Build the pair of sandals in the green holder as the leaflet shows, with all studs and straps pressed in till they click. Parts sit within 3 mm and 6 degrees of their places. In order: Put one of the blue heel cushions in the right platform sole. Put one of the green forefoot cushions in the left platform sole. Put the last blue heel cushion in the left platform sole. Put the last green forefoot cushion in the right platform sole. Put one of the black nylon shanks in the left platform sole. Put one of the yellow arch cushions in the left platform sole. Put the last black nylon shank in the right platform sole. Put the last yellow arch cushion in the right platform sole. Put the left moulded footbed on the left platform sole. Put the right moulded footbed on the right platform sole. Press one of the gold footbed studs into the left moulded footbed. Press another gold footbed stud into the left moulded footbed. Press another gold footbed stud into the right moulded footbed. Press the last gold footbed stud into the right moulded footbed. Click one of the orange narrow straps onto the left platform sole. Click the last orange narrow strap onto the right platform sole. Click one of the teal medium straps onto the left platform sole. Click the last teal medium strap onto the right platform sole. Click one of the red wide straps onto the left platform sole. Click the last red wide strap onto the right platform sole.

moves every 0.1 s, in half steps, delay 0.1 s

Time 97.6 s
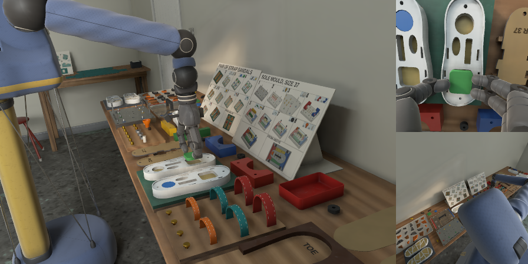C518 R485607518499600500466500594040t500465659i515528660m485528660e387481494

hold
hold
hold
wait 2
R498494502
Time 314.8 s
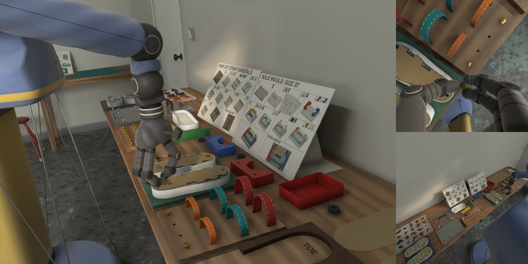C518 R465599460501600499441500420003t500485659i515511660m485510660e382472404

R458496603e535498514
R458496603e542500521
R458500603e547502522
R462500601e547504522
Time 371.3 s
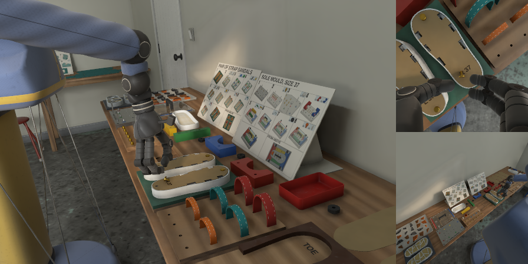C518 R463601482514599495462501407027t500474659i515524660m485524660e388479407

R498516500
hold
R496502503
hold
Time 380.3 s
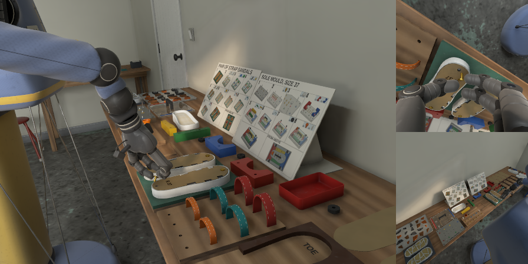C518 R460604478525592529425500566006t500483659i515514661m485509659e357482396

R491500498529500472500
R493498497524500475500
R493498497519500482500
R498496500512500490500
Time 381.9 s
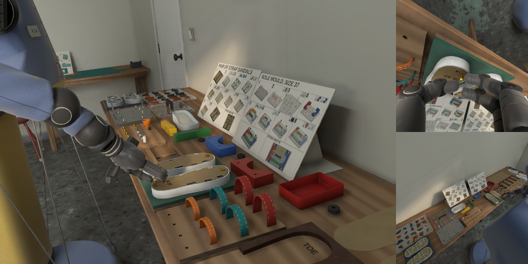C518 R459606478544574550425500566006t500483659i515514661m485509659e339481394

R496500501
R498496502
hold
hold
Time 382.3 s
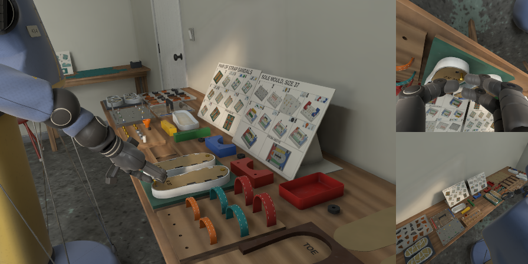C518 R459606478544574550425500566006t500483659i515514661m485509659e339481394

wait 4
R498496500
R498494500498500502500
R500492500
R504494499498500500500
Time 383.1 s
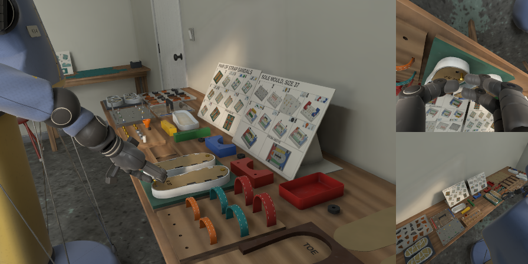C518 R459606478544575550425500566006t500483659i515514661m485509659e339481394

R508496497
R508498497
R504498499
R500498500
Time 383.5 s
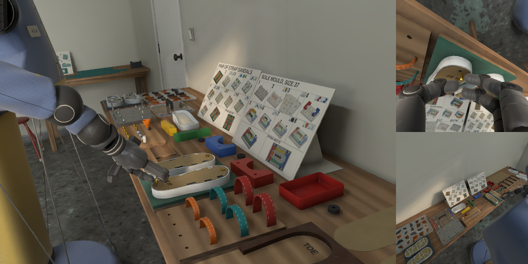C518 R461605477544575549425500566006t500483659i515514661m485509659e340481394

R498498500
R498500500
hold
R496500501
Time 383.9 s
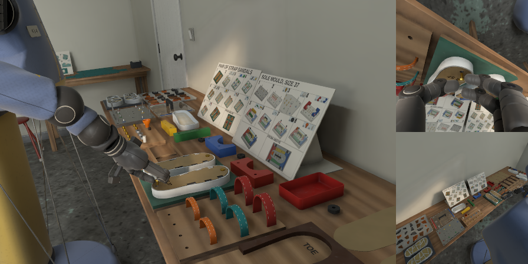C518 R461606477544575549425500566006t500483659i515514661m485509659e341481394

R496500501
hold
R498500500
hold
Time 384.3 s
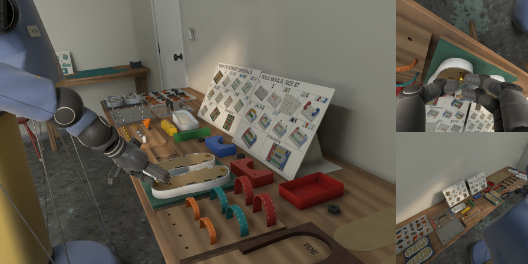C518 R461606477544575549425500566006t500483659i515514661m485509659e341481394

hold
R498498502
hold
R496498501
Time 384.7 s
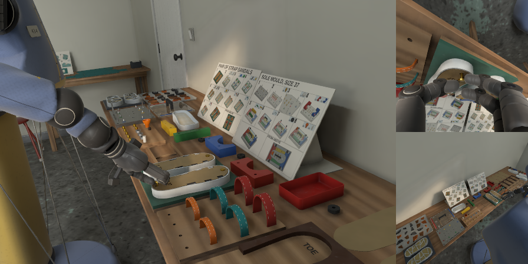C518 R461607477544575549425500566006t500483659i515514661m485509659e341481394

R496496499
R495496497
hold
R496498499
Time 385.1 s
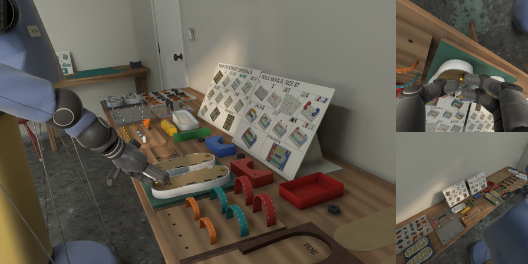C518 R460607476544575549425500566006t500483659i515514661m485509659e340481394

hold
R498498502
hold
R498500502
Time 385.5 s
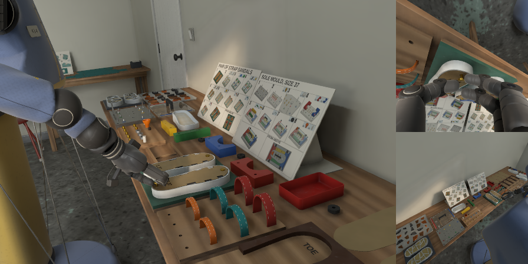C518 R460607476544575549425500566006t500483659i515514661m485509659e340481394

hold
R498500502
hold
R498496502
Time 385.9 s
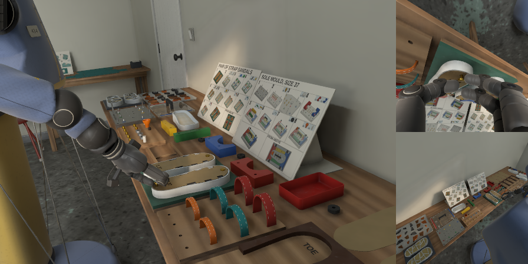C518 R460607476544575549425500566006t500483659i515514660m485509659e340481394

R498496500
hold
hold
R498498502
hold
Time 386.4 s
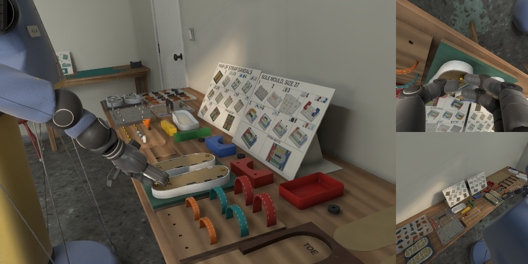C518 R460607476543575549425500566006t500483659i515514661m485509659e340481394

Ri500496499
Rt500502499i500498499
Rt500499500i500501500
Rt500498500i500502500m500502500
Rt500497500i500503500m500504500
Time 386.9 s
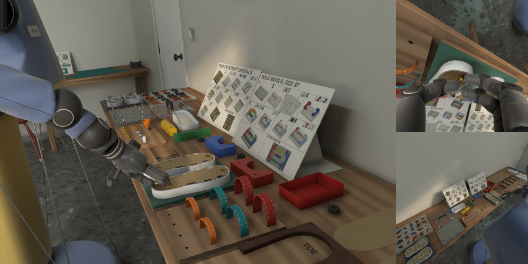C518 R460607476543575549425500566006t500483659i515514660m485509659e340481394

Rt500496500i500505500m500505500
Rt500493500i500509501m500511501
Rt500495500i500510501
Ri500507500
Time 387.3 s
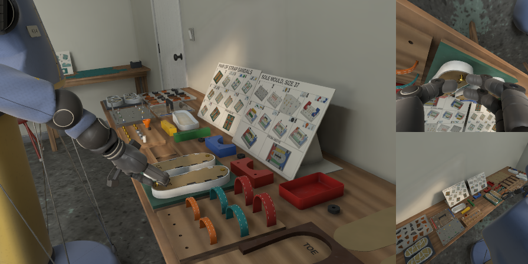C518 R460607476543575549425500566019t500477659i515520660m485517660e340481394

Ri500502500m500503500
Ri500499500
Ri500498500m500501500
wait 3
R498494500
hold
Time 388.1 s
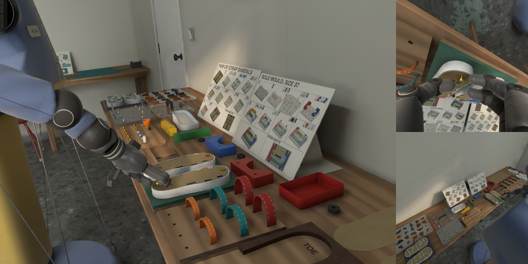C518 R460607476544575549425500566025t500475659i515523660m485522660e340481394

R498496502
hold
hold
R498492500498500502500
R498484498497500505500
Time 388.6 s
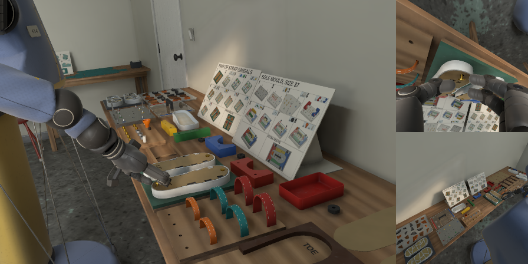C518 R460607476544575549425500566025t500475659i515523660m485522660e340481394

R498482498490500510500
R498488500481500516500
R501492504475500521500
R503496504474500523500
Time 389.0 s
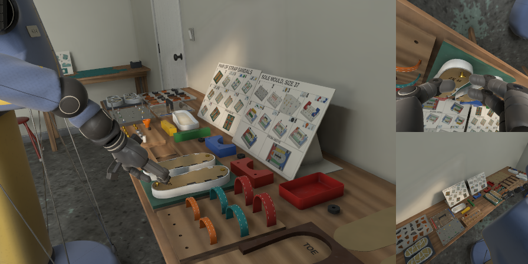C518 R460605475538581544425500566025t500475659i515523660m485522660e342481394

R503496504472500525500
R503496504470500526500
R503496504470500526500
R500496502470500526500
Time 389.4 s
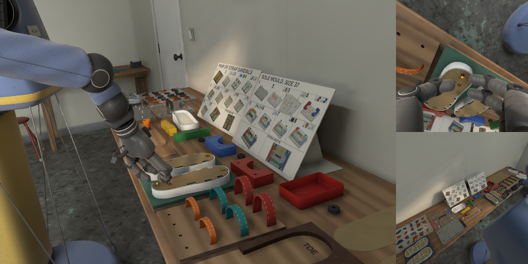C518 R460605475524593527425500566025t500475659i515523660m485522660e356483396

R500496502472500524500
R503496504474500523500
R501498504477500520500
R501496504483498515500
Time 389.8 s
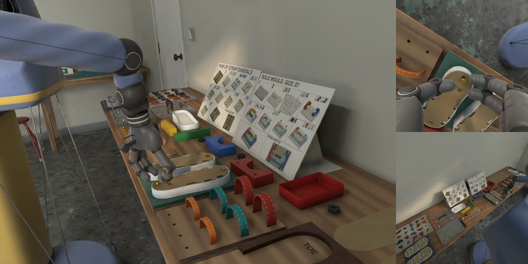C518 R460605474508599509425500566025t500475659i515523660m485522660e375484401

R500496502489498508500
R498496502494500503500
hold
hold
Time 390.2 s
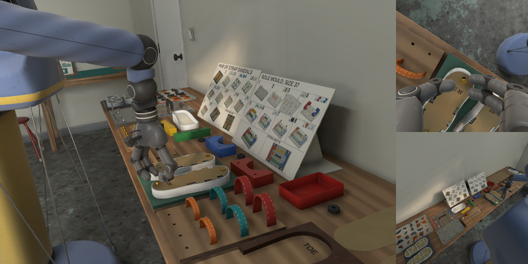C518 R460605474502600501425500566025t500475659i515523660m485522660e384485405

R498500502t500501500i500499500m500499500
R498506502t500501499i500499499
R498512502t500503499i500497499m500498499
R498514502t500501500i500499500m500499500e507498503
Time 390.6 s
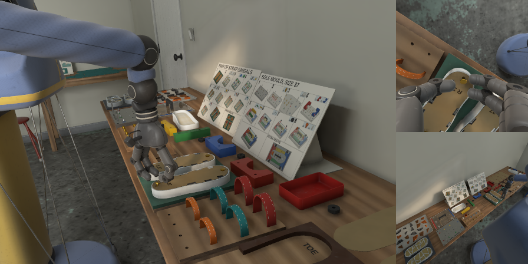C518 R460606474501600501425500566024t500476659i515522660m485522660e385485405

R498514502t500502499i500498499m500498499e507498503
R498506502500500500500t500502500i500499500m500499500e502504502
Rt500501500
Rt500502500i500498500m500498500
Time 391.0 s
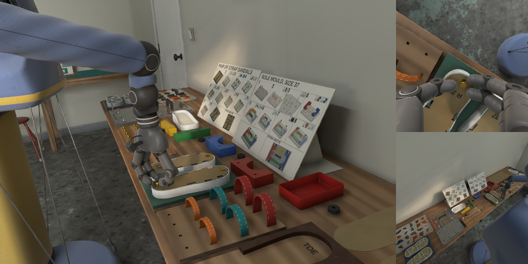C518 R460609474501600501425500566020t500478658i515520659m485520659e386485406

Rt500499500i500500501m500500501
hold
R498490502498500500500t500500501
R497484507498500502500
R488484535
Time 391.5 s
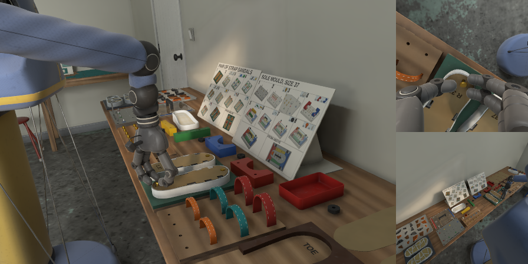C518 R460609474501600500425500566019t500478658i515520660m485520660e386485406

R483490560
R484500548
R493508520
R494508499
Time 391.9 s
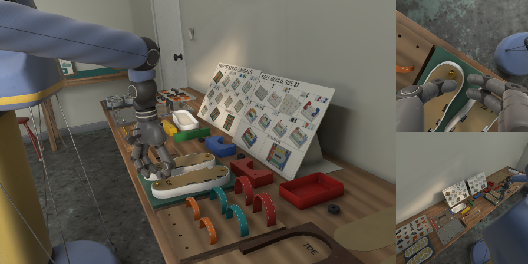C518 R458607482500600500425500566018t500479659i515520660m485520660e390486408

R492502489
R492496487
R494496491
R492498491
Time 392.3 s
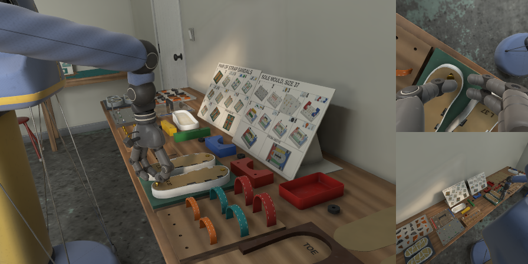C518 R457609481500600500425500566018t500480659i515520660m485520660e389486407

R492498491
R492500489t500498501
R492500489
R492500489
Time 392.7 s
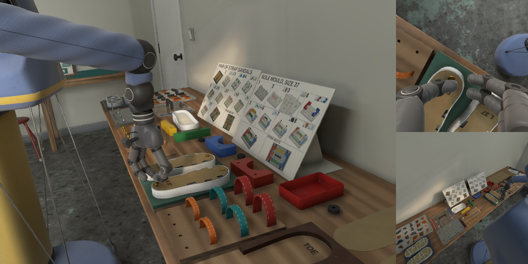C518 R456608479500600500425500566017t500480658i515520660m485520660e386486406

R494500491
R495500493t500497502
R493500493
R495494495t500497503
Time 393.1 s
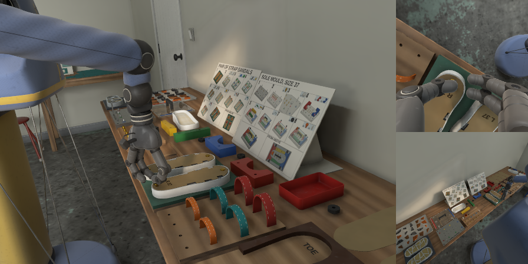C518 R455608477500600500425500566017t500480657i515520660m485520660e384486405

R499490496
R519490492
R534494488e518492507
R527504491t500501499e513498506
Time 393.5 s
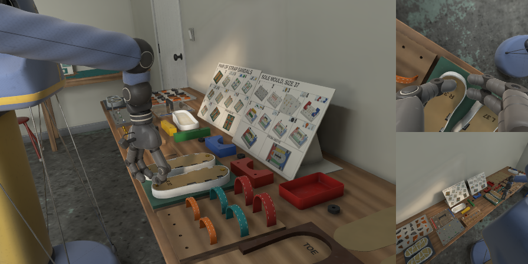C518 R457607475500600500425500566020t500478660i515520660m485520660e384485405

R509512496e507502503
R498510500e502506502
Rt500501499
hold
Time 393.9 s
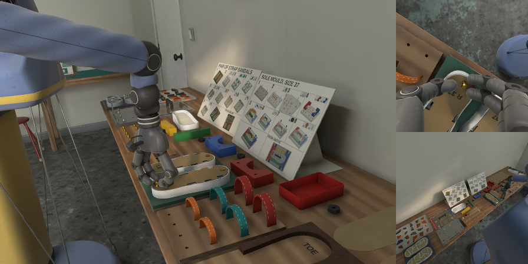C518 R460609474499600500425499566019t500478659i515520660m485520660e386485406

hold
R498490502498502500500
R498484502
R497484507498500500500
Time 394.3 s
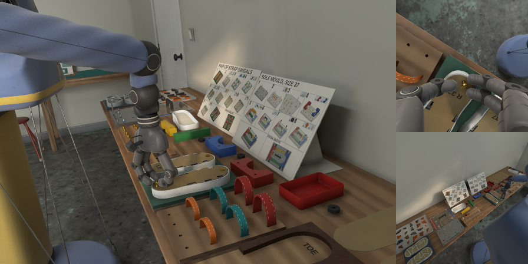C518 R460609474500600500425500566019t500479659i515520660m485520660e387485406

R495490507
R495500507
R497506505
R493506507
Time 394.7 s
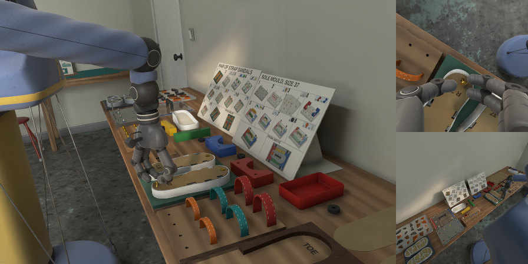C518 R460607474499600499425500566019t500479659i515520660m485520660e387485406

R490500510
R488496510
R490496510
R490498510
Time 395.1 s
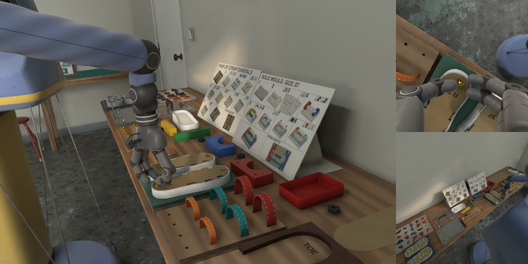C518 R458608476499600499425500566019t500479659i515520660m485520660e387485406

R490498510
R489496508
R489496508
R490498510
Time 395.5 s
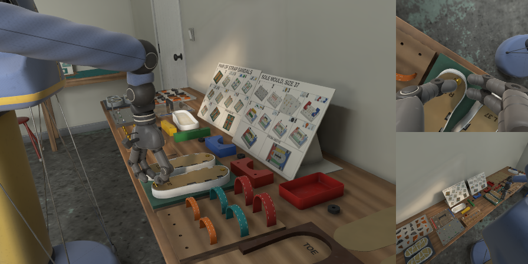C518 R457608477499600499425500566019t500479658i515520660m485520660e387485406

R490498510
R490500510
R491500508t500500501
R495492505
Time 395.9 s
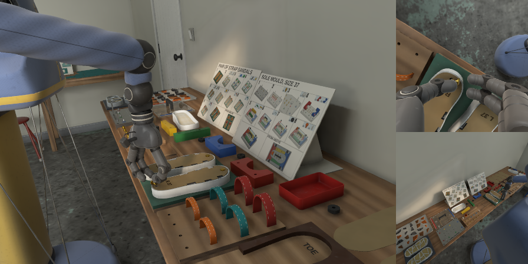C518 R455608479499600499425500566018t500479658i515520660m485520660e387486406

R500486500
R521488480
R538494464
R529506472
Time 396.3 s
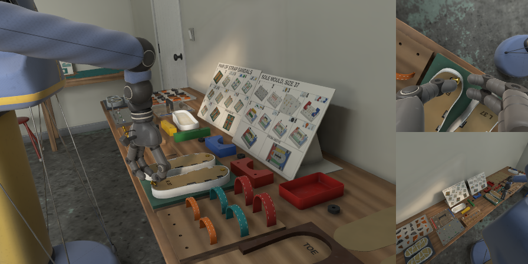C518 R456607478499600499425500566018t500479659i515520660m485520660e387485406

R510514490
hold
R496500503
hold
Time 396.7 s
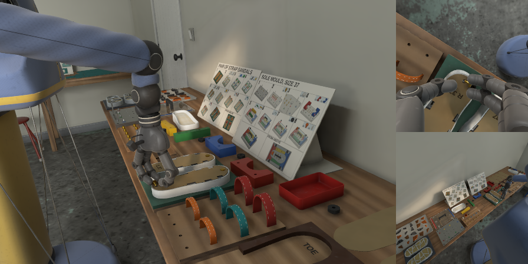C518 R461609474499600499425500566018t500479659i515520660m485520660e387486406

hold
R498496502t500499500i500501500
R496486503500498498500t500495500i500505500m500505500
R496474503498492498500i500506500m500506500
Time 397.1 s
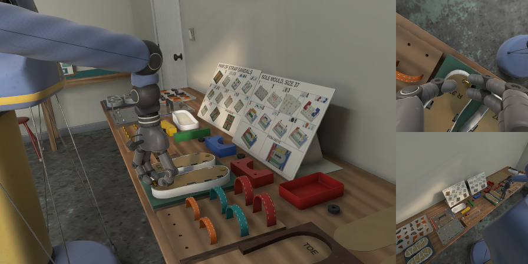C518 R460609474499600499425500566018t500479659i515520660m485520660e387486406

R496476501495482497500t500497500i500504500m500504500
R497484505493474497500i500501500m500501500e502492500
R497490505491468496500e504492501
R499490504491466496500
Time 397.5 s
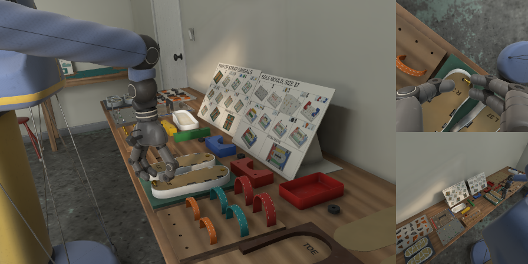C518 R460605474501600497418503557028t500475659i515525660m485525660e387484406

R494492503491464498500
R493492505491464498500
R493494507489466496500
R492496510489466496500
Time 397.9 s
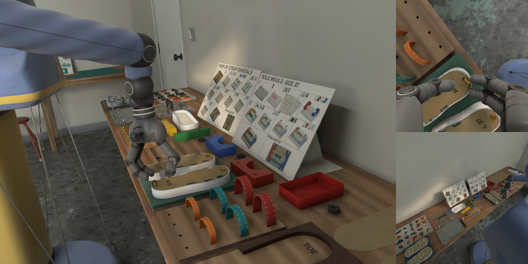C518 R460604474506599491406508533027t500475659i515524660m485524660e387484406

R492496510489466498500
R491496508488466500500
R491498508488466500500
R491498508488466500500e509498502
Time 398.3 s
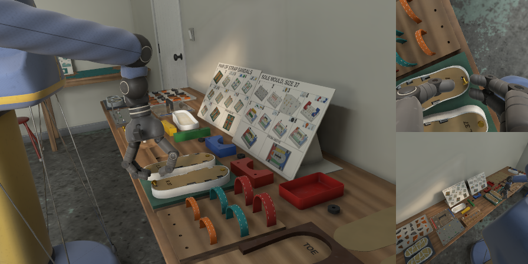C518 R459604475510598485401512508027t500475659i515524660m485524660e389484407

R493498507488466500500e509498502
R494498509488466500500e511496504
R492498510486466501500e515494505
R493496507486466501500e518486511
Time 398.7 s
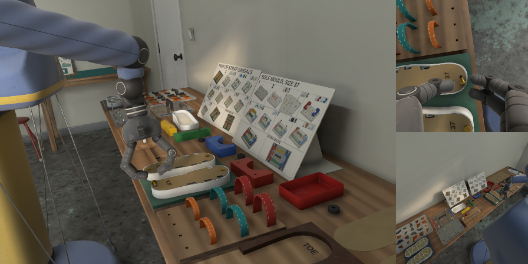C518 R457604477515597480402511481027t500475659i515524660m485524660e392484408

R491498508486468503500e518490509
R491498508486468503500e516494509
R491498508486468503500e516492509
R493496507486472503500e522486510
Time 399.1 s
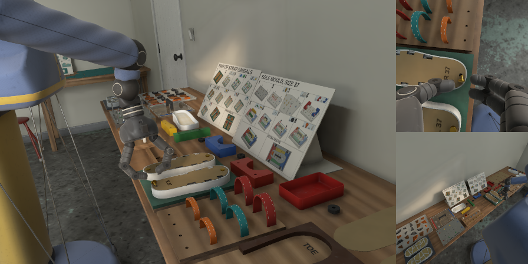C518 R456604478519595475410507457027t500475659i515524660m485524660e397482411

R495498507490480502500e516490509
R497498505492486501500
hold
R496498503498498500500
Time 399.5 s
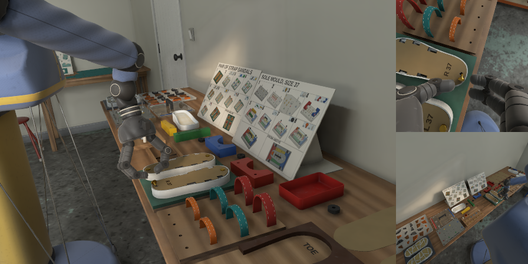C518 R456604478522593471418502443027t500475659i515524660m485524660e401479413

hold
hold
R498496502500502500500
R498500502500510500500
R501506504500520500500e527490515
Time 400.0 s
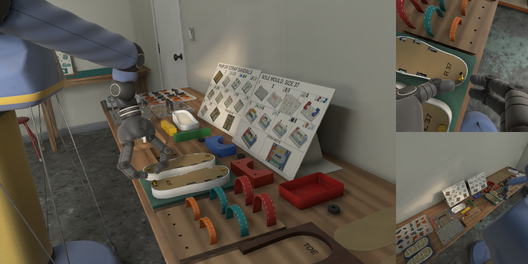C518 R455604478522593470418501442027t500475659i515524660m485524660e401479413

R503508506500528502500e544478527
R505506503498528502500e544484527
R501508504498520500500
R498508502498512500500
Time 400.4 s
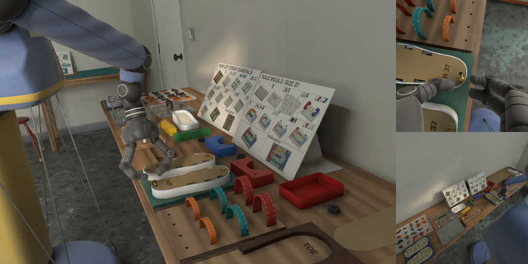C518 R456606479516593467410500457027t500475659i515524660m485524660e410476419

R498508500
R498508502
R498508502
R498504502
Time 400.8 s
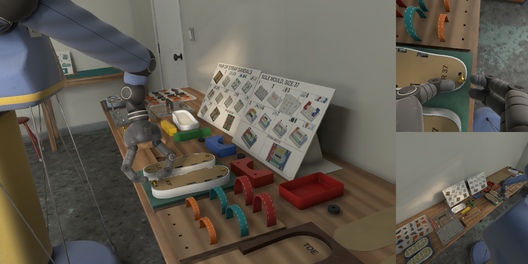C518 R456609479514593466407500462027t500475659i515524660m485524660e412477421

hold
hold
R498496502500502500500t500503500i500498500m500497500
R499496504500506500500t500506500i500495500m500495500
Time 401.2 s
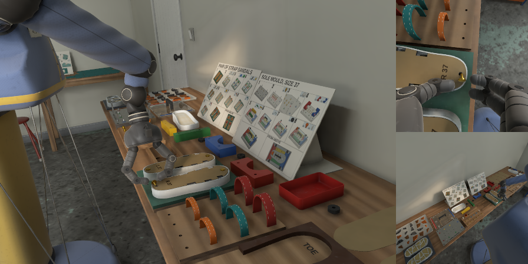C518 R456610479514593466408500462027t500475659i515524660m485524660e413478421

Rm500495500
R498498502i500495500m500495500
Rt500503500i500495500m500495500
Ri500495500m500495500
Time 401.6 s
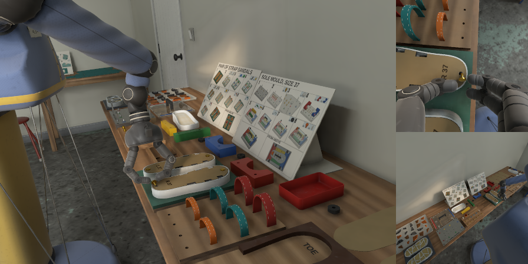C518 R456610479513593465407500464015t500481659i515518660m485518660e413478421

Rt500503500i500495500m500495500
Rt500504500i500495500m500495500
Rt500504500i500495500m500495500
Rt500499500i500499500m500495500
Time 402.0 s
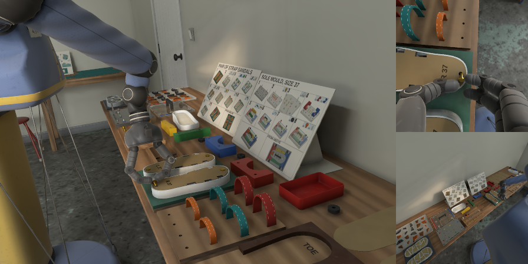C518 R456610479513593465407500464007t500483659i515514661m485513660e413478421

Rt500499499i500500499m500495500
Rt500502498i500497498m500500499
Rt500505498i500496499m500499499
Ri500496499m500500499
